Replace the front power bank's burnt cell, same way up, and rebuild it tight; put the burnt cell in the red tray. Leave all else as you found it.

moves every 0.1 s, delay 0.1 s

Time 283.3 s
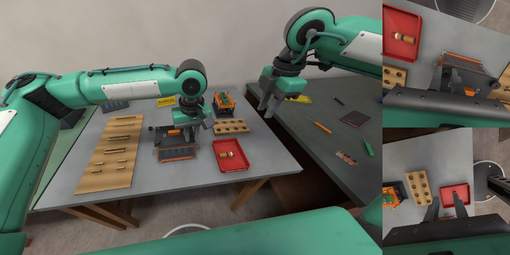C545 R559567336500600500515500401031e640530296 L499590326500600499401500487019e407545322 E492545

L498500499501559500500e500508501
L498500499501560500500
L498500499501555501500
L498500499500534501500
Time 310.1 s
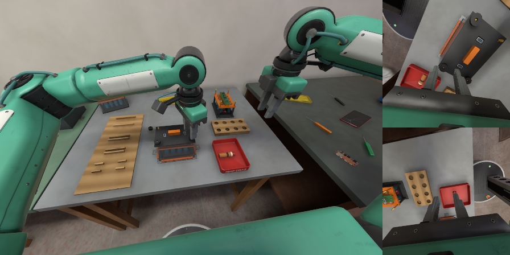C545 R559566336500600500514500401031e640530296 L497583327500600500446500584034e406544321 E492545

L462500526500456500500e470498488
L457503530500452499500e468500486
L456503531500450499500e469500485
L456503531500450500500e472499485
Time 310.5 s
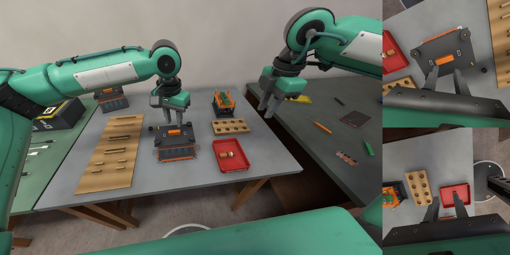C545 R559567336500600500515500401031e641530296 L481583339500600500405500531034e394541316 E492545

L456504530500450500500
L456504531500450500500
L457505530500450500500
L459507529501450500500e485501490
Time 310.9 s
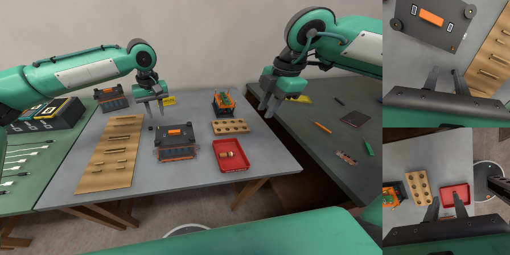C545 R559566336500600500515500401031e641530296 L464584352500600499406500465034e382541309 E492545

L465515524501449500500e488502492
L476527515500450500500e492509496
L487537508500452500500e496515500
L495542503500455500500e499522503
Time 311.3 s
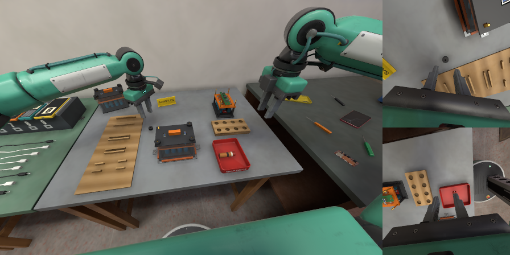C545 R559567336500600500515500401031e641530296 L449594363500600499465500406034e376543305 E492545

L499536500500464500500e498523502
L500526498500475500500
L500513499501487500500
L500505499501495500500
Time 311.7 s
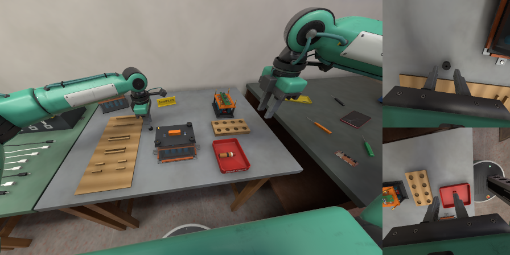C545 R559567336500600500515500401031e641530296 L449608363500600499512499401034e375552306 E492545

hold
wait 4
L500498499
hold
hold
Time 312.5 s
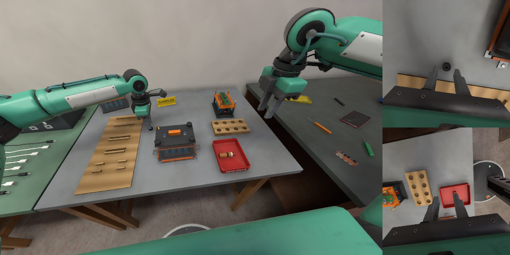C545 R559567336500600500515500401031e641530296 L449609363500600500514500401034e375552306 E492545

hold
L500507499
L500515498
L499517498
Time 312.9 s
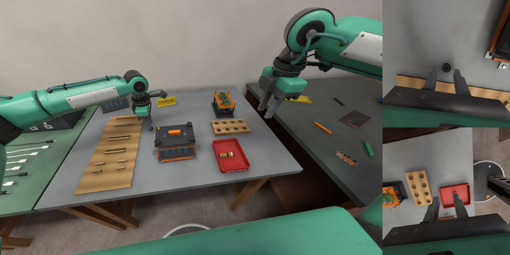C545 R559567336500600500515500401031e641530296 L449611363500600500514500401034e375553306 E492545

L499514499
L500508499
hold
hold
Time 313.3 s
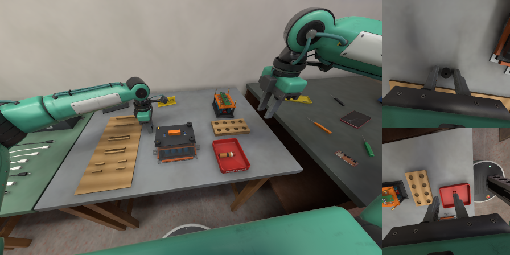C545 R559567336500600500515500401031e641530296 L449616363500600500514500401034e375556306 E492545

L499499499500500500466
hold
hold
hold
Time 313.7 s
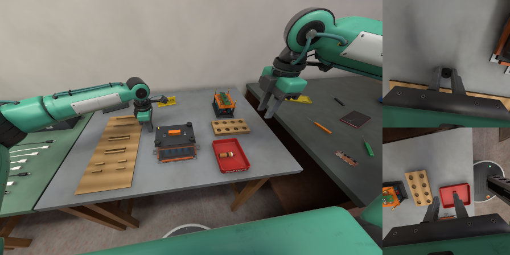C545 R559567336500600500515500401031e641530296 L449616363500600500514500401021e375556306 E492545

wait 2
L500493499500491500500
L500486499500481500500
L500477499500468500500e503486501
Re499498500 L500471498500457500500e502482500
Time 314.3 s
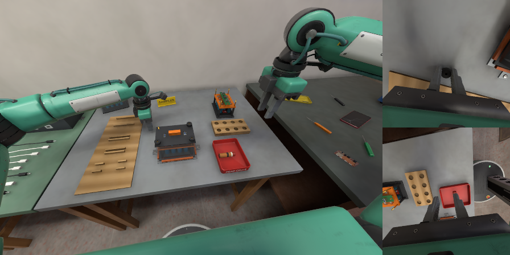C545 R559567336500600500514500401031e641530296 L449612363500600500533500406021e375555306 E492545

L504469494500451500500e501483499
L508471488500449499500e503483500
L512474483500448499500
L514475480500447500500
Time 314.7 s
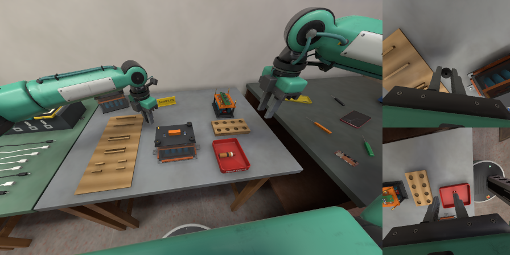C545 R559567336500600500515500401031e641529296 L451600360500600500588500453021e376547306 E492545

L515476479499448500500e505482500
L516476478500447499500e506481500
L516477478500448499500e506480499
L516477478500448500500e507479499
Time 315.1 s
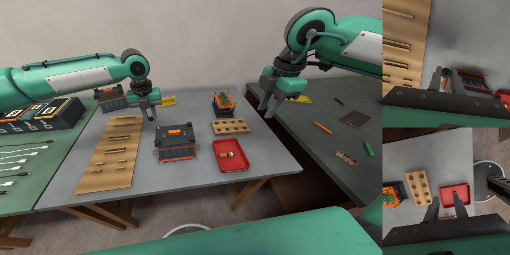C545 R559567336500600500515500401031e641529296 L458589351500600500595500530021e377539305 E492545

L516477479500448500500e508478499
L515477480500449499500e508478498
L512483483500457499500e507481497
L508490487500465500500
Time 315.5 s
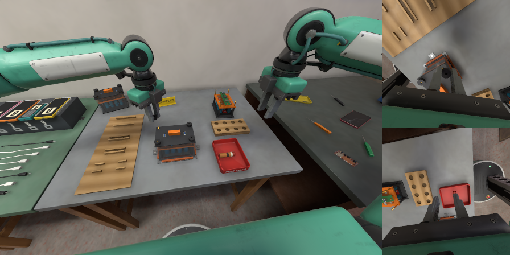C545 R559567336500600500515500401031e641529296 L465580343500600500549500587020e380529304 E492545

L504499492500473500500
L501506497500481500500
L499506499500489499500
hold
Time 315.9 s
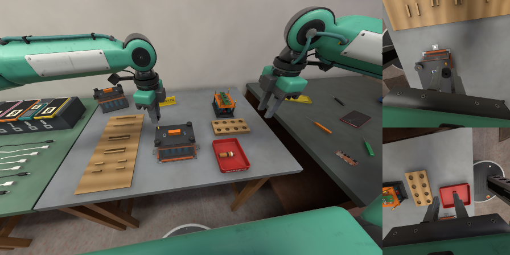C545 R559566336500600500515500401031e641529296 L467580340499600499514501599020e382525303 E492545

hold
hold
L499505499
L499511499500500501500
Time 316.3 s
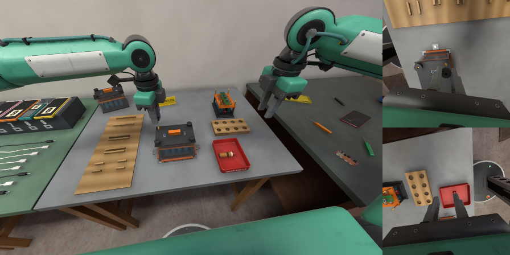C545 R559566336500600500515500401031e641529296 L467581340500600500513500599020e381525303 E492545

L499514499
L499513499
L499511498
L499508498
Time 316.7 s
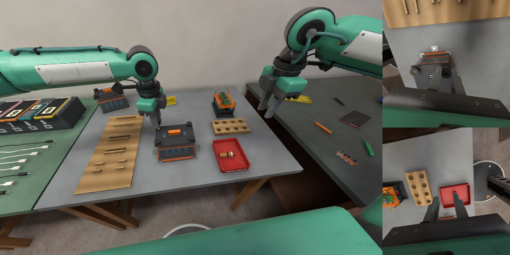C545 R559566336500600500515500401031e641529296 L467587340499600499513501599020e381528304 E492545

L500507499501500500500
L499507499501504500500
L499504499500525500500e499506502
L499500499500547500500e499510503
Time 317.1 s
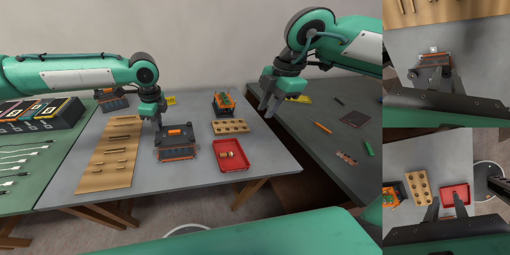C545 R559566336500600500515500401031e641529296 L467590340499600500520500598020e381530305 E492545

L499500499499558500500
L499500499499559500500e500513504
L499500499500560500500
L499500499500560501500
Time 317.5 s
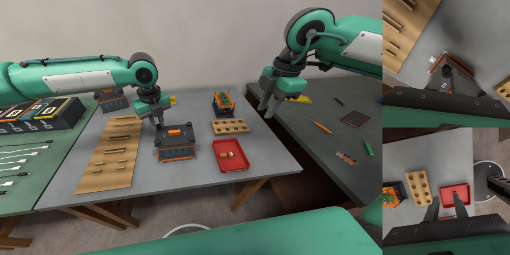C545 R559567336500600500515500401031e641529296 L467590340500600500587500549020e380534306 E492545

L499500499500559501500e500510503
L499500499500559500500
L499500499500559501500
L499500499500561501500e500510503
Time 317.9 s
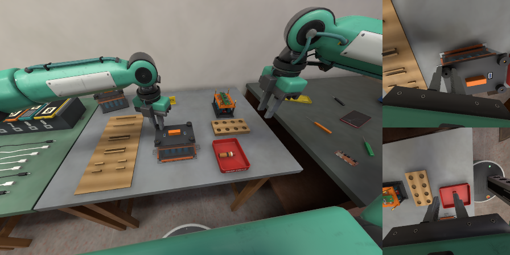C545 R559567336500600500515500401031e641529296 L467590340501600500593499463020e380539307 E492545

L499500499500560500500
L499500499500559500500
L498500499500560501500e502509503
L498500499500560500500
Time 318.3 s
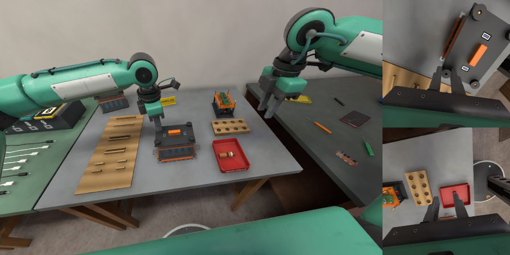C545 R559567336500600500515500401031e641529296 L467590340501600499529499404020e380544308 E492545

L498500499500560500500
L498500499500559501500e501506502
L499500499500560501500
L499500499500559500500
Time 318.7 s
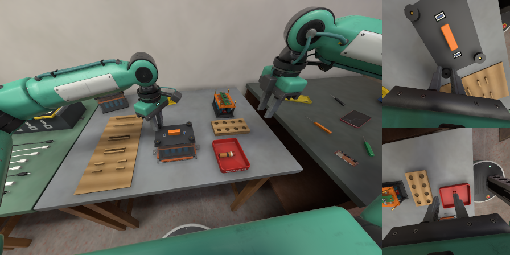C545 R559567336500600500515500401031e641529296 L467590340500600499443499418020e380547309 E492545

L499500499500560500500e501508502
L499500499500560500500
L499500499500559500500
L499500499500559500500e500507501
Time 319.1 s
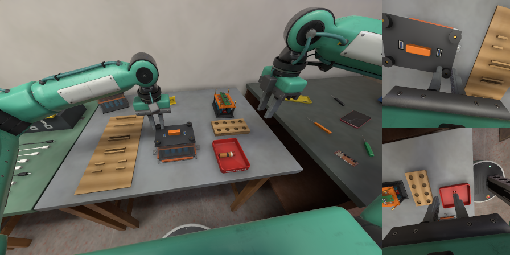C545 R559567336500600500515500401031e641529296 L467590340500600499400499494020e381550310 E492545

L499500500500559500500
L499500499500555500500
L499500499500535500500
L499500499500512500500
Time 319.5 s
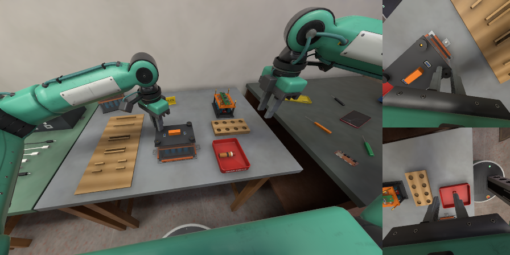C545 R559567336500600500515500401031e641529296 L467590340499600499428500569020e381553311 E492545

hold
hold
L499500499501500500510
hold
hold
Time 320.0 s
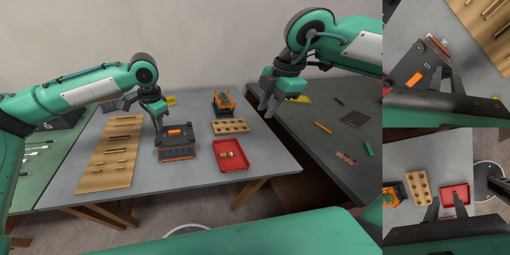C545 R559567336500600500515500401031e641529296 L467590340499600499431500573020e381554311 E492545

hold
L499499499500496500500e501496500
L499499499500475500500e499494499
L500499499500453500500
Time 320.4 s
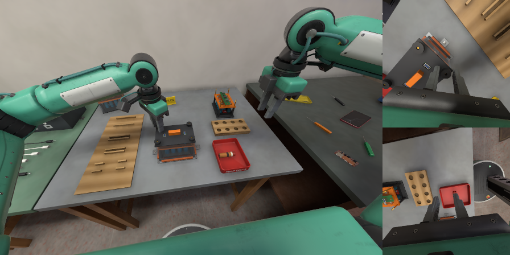C545 R559567336500600500515500401031e641529296 L467590340499600500431500572030e381553310 E492545

L500499499500442500500
L500499499500440500500e499494499
L499499499500440500500
L499499499501440500500
